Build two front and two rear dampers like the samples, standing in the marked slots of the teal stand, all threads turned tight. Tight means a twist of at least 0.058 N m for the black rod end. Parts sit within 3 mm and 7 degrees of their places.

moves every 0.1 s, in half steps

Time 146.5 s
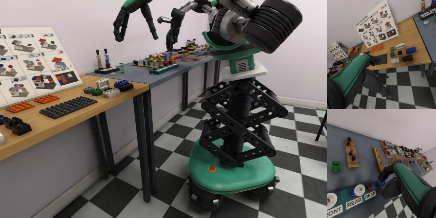C524 R514531557501600502475499597022t516529624i524565625m507565625r490542559l479540553e567462599 L480504408501600500599499488096t515512623i521394624m504394625r487393622l472396602e563500363

R500536500
R500530500
R500518500i500499500m500499500
R500508500t500501500
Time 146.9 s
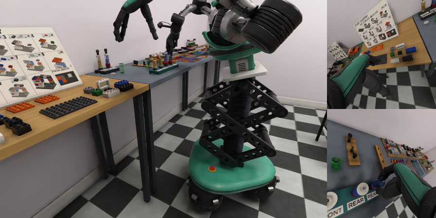C524 R514537557501600502475499597022t516529624i524566625m507566625r490542559l479540553e565464599 L480504408501600500599499488096t515512623i521394624m504394625r487393622l472396602e563500363

Rt500499500i500501500m500501500
R501500502t500498500i500501500m500501500
Rt500498500i500502500m500502500
R500500500t500497500i500503500m500503500
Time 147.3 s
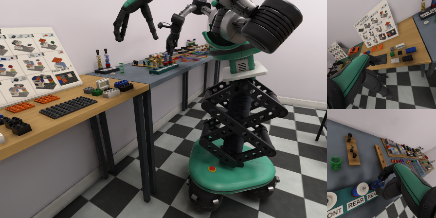C524 R514537557501600502475499597026t515527624i524567625m507567625r490542559l479540553e565465599 L480504408501600500599499488096t515512623i521394624m504394625r487393622l472396602e563500363

Rt500495500i500505500m500505500r500500502l500500502
Rt500495500i500505500m500505500r500498503l500498503
Rr500498503
R500494500500498500500t500497500i500503500m500503500r500498503l501499503
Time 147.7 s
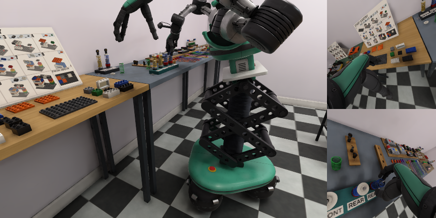C524 R514537557501600502475499597036t515522624i524572625m507573625r490540562l479539556e565465599 L480504408501600500599499488096t515512623i521394624m504394625r487393622l472396602e563500363

R500478500500494500500r500500502
R495458496500488500500r500500502
R484438492500480500500r500500502l500500501
R468428484500474500500r500500502l500500501e514474492
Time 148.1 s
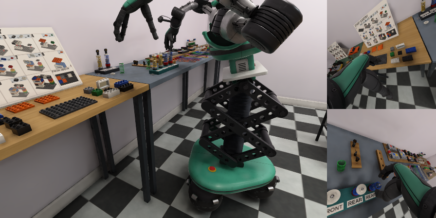C524 R512527556501600502464499593039t515520624i524574625m507574625r490539565l479539558e568463599 L480504408501600500599499488096t515512623i521394624m504394625r487393622l472396602e563500363

R448426474500468500500l500500501e500472483
R431434465500466500500r500501501e482474473
R417450457500466500500
R409466453498466501500
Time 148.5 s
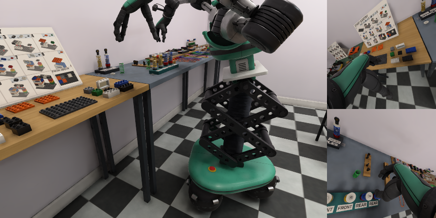C524 R496515548501600502443499582039t515520624i524574625m507574625r490540566l479539559e564457594 L480504408501600500599499488096t515512623i521394624m504394625r487393622l472396602e563500363

R407478453498466501500
R404488452498466501500
R403498451498464501500e449506459
R403508451500464503500e449512459
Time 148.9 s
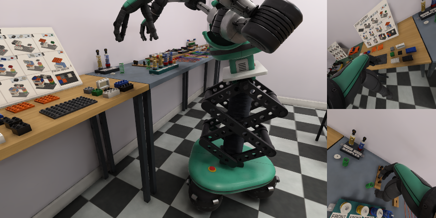C524 R476513538501600501424500565039t515520624i524574625m507574625r490540566l479539559e553458586 L480504408501600500599499488096t515512623i521394624m504394625r487393622l472396602e563500363

R404514452500466503500e449518459
R404520452498466501500e449526459
R405528454498466501500e449530456
R408534454500466503500
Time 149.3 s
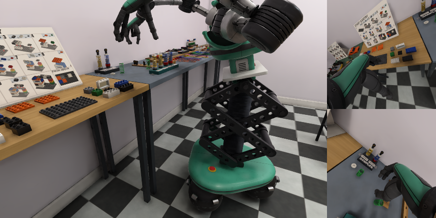C524 R456517528501600501410501544039t515520624i524574625m507574625r490540566l479539559e542463577 L480504408500600500599500488096t515512623i521394624m504394625r487393622l472396602e563500363

R411540455500466503500
R411548455498464501500
R415556457498464501500
R420564460498466501500
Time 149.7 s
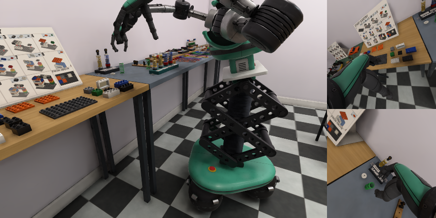C524 R438527519502600501402501520039t515520624i524574625m507574625r490540566l479539559e532473566 L480504408501600500599499488096t515512623i521394624m504394625r487393622l472396602e563500363

R428574464500466503500
R439578469498468504500
R456578478497472502500
R473568488498478501500
